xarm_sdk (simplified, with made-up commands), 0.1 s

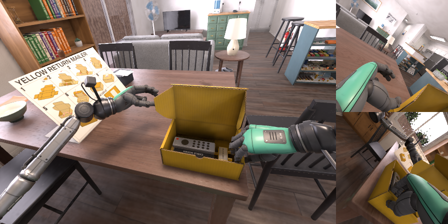R 505 -61 817, 23 26 -94, -6 97 25, 3, tips 15 37 124, 22 55 126, 4 56 125, -13 57 122, -29 52 110. L 623 237 912, 26 -94 -24, -96 -25 -7, 48, tips 15 -15 124, 24 -78 126, 6 -79 125, -10 -40 66, -21 -39 59. Base. Head 18 22. Camera 205 29 1188, 75 29 -60, 30 -95 -8
right.set_servo_cartesian([504.9, -60.8, 817.3, 165.3, 13.5, -179.8])
right.set_gripper_position(31)
right.move_thumb(15.2, 37.0, 123.9)
right.move_index(22.0, 54.9, 126.0)
right.move_middle(3.6, 56.1, 125.0)
right.move_ring(-12.6, 57.4, 121.9)
right.move_little(-28.7, 52.5, 110.0)
left.set_servo_cartesian([622.5, 236.8, 911.8, -162.9, -75.6, -91.9])
left.set_gripper_position(427)
left.move_thumb(14.8, -15.3, 124.2)
left.move_index(23.5, -78.0, 125.5)
left.move_middle(6.1, -79.0, 124.9)
left.move_ring(-10.2, -40.3, 66.5)
left.move_little(-21.1, -38.7, 59.3)
base.move(0.0, 0.0, 0.0)
head.move(17.9, 22.1)

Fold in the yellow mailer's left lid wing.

right.set_servo_cartesian([505.1, -60.0, 802.0, 165.5, 11.6, -179.8])
right.set_gripper_position(0)
right.move_thumb(19.9, 73.4, 104.0)
right.move_index(18.8, 31.6, 114.7)
right.move_middle(4.8, 46.8, 119.6)
right.move_ring(-11.9, 52.2, 119.8)
right.move_little(-27.4, 51.1, 108.9)
left.set_servo_cartesian([615.9, 218.0, 907.8, -158.8, -75.8, -90.5])
left.set_gripper_position(429)
left.move_thumb(14.8, -15.7, 124.2)
left.move_index(23.5, -78.2, 125.5)
left.move_middle(6.1, -78.8, 124.9)
left.move_ring(-10.3, -39.8, 66.1)
left.move_little(-20.7, -38.7, 59.5)
base.move(0.1, 0.1, 0.0)
